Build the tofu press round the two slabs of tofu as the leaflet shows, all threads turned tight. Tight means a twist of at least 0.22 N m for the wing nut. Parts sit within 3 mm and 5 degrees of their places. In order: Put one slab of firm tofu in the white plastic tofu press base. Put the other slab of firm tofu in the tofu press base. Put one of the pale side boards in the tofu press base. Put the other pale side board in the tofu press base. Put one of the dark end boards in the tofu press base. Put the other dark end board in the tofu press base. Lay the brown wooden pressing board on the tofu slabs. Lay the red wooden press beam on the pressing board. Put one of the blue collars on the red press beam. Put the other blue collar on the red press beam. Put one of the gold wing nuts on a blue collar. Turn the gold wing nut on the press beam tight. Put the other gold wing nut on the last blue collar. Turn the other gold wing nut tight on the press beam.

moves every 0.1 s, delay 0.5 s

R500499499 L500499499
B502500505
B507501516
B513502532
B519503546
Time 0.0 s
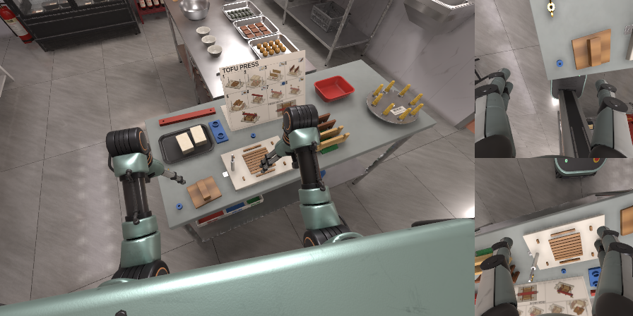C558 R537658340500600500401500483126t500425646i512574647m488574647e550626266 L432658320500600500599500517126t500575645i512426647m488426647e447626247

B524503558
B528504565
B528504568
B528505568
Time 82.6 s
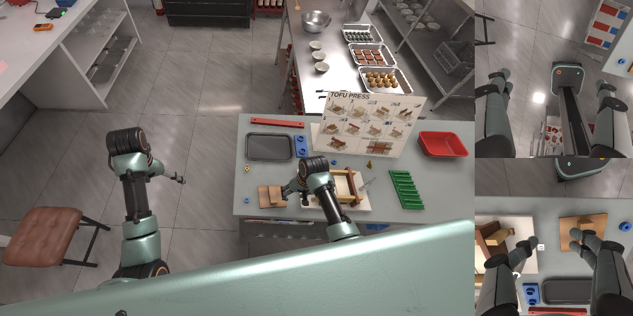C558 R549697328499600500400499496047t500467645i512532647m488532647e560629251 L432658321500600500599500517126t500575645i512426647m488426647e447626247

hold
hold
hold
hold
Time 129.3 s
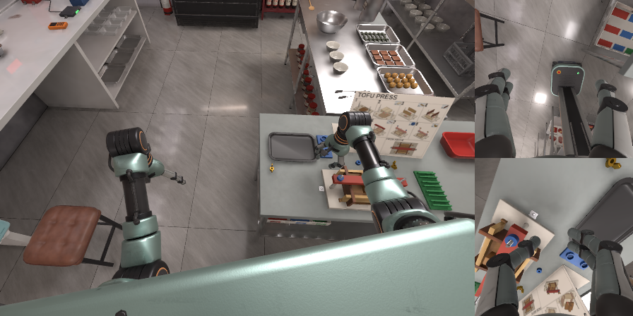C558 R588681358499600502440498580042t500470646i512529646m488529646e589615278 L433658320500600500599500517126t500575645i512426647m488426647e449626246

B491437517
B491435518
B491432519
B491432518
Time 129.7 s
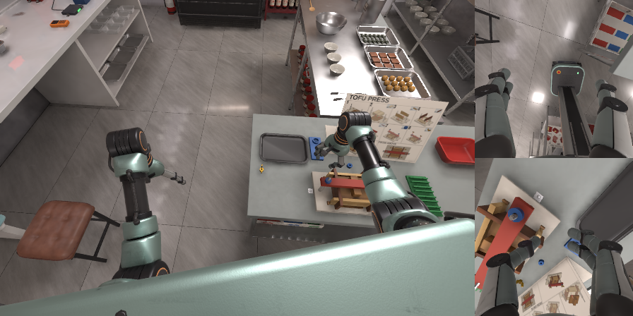C558 R588681358499600502440498580042t500470646i512529646m488529646e590615279 L432658320500600500599500517126t500575645i512426647m488426647e451626247

B491432518
B492435517
B492437517
B492442516
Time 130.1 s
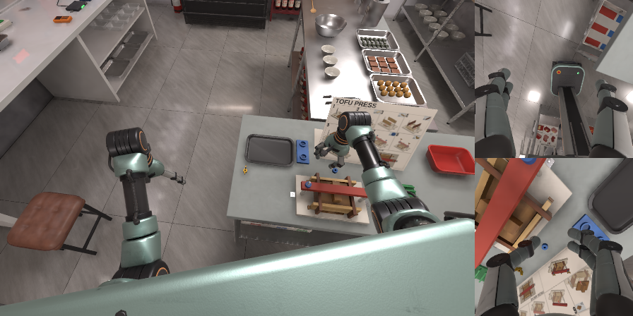C558 R587681359499600502440498580042t500470646i512529646m488529646e587615278 L432658320500600500599500517126t500575645i512426647m488426647e447626247

B493450514
B494456512
B495463510
B496471508
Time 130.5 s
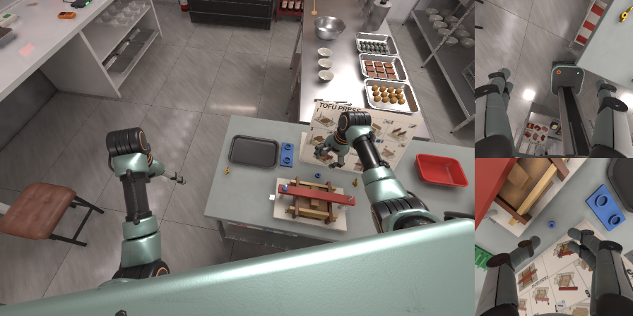C558 R587681359498600502440498580042t500470646i512529646m488529646e586615278 L432657320500600500599500517126t500575645i512426647m488426647e447626247

B497480505
B498489503
hold
hold
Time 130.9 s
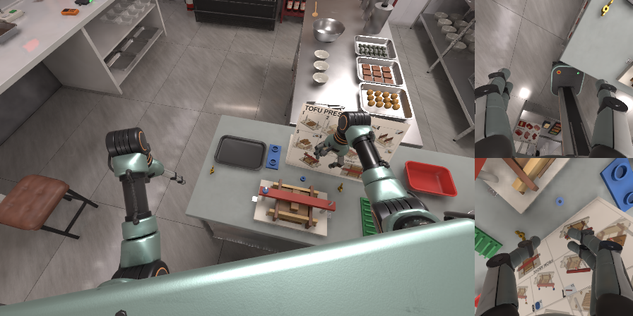C558 R586682359498600502440498580042t500470646i512529646m488529646e585615278 L431657320499600500599501517126t500575645i512426647m488426647e445626247

hold
hold
hold
hold
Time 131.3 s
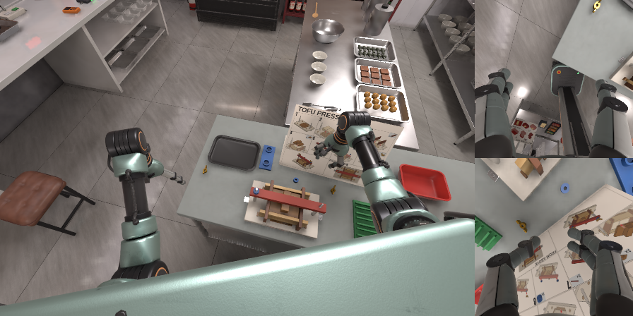C558 R586682358498600501440498580042t500470646i512529646m488529646e585615278 L431657320499600500599501517126t500575645i512426647m488426647e445626246

hold
hold
hold
R494504498500496500500t500498500i500502500m500502500
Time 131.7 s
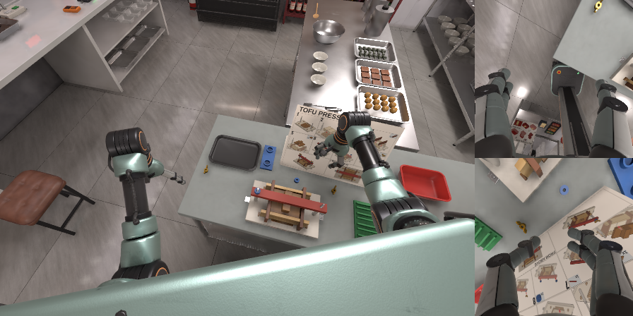C558 R588681358499600502440498580042t500470646i512529646m488529646e587615278 L432658320500600500599500517126t500575645i512426647m488426647e448626247

R489511497500490500500
R480520495500483499500t500498500
R473529493500476499500
R467535492500471499500
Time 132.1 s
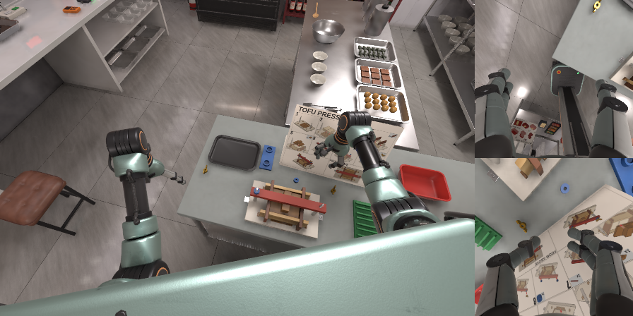C558 R587681358498600502440498580042t500470646i512529646m488529646e586615278 L432658320500600500599500517126t500575645i512426647m488426647e447626247

R466537492500470499500
R470534493500474499500
R478527495500480499500
R488517496500489499500
